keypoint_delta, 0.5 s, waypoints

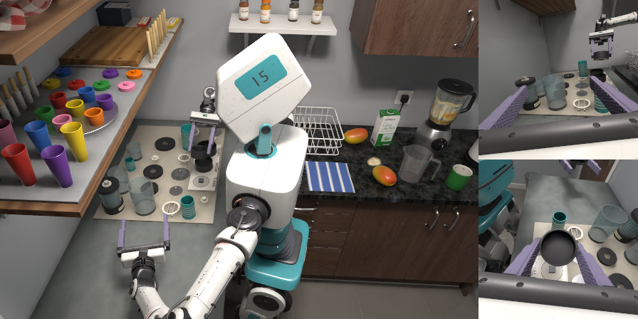R -159 909 1153, -15 62 -77, -98 -2 18, 71. L -313 917 770, -19 0 98, 98 0 19, 128. Base. Camera 1105, 1 64 77, 100 -1 0

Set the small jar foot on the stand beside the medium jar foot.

R510574466465540533489543570 L500500500 B500500500
